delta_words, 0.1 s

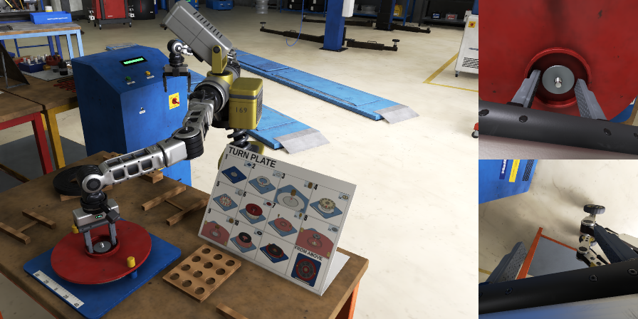R -300 611 1977, 0 100 0, 100 0 6, 104. L -377 733 919, 0 100 0, -82 0 -57, 54. Base. Camera 793, 1 45 89, 100 -1 0

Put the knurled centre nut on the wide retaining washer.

L up 2 open 8 B500500500
